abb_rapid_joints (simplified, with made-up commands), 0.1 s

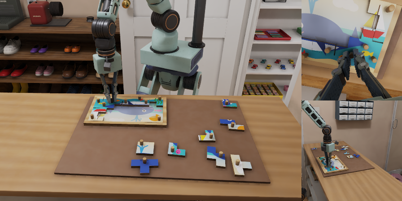R joints 31 26 27 117 -15 39 -45, 459 -47 49, 3 4 -100, 77 -63 0, 10. Torso joints 308. Base. Camera 1217 507 618, -76 -37 -54, -44 90 0
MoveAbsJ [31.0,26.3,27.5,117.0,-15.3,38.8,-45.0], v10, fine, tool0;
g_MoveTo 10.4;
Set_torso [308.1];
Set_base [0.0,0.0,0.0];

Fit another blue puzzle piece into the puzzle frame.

g_MoveTo 23.6;
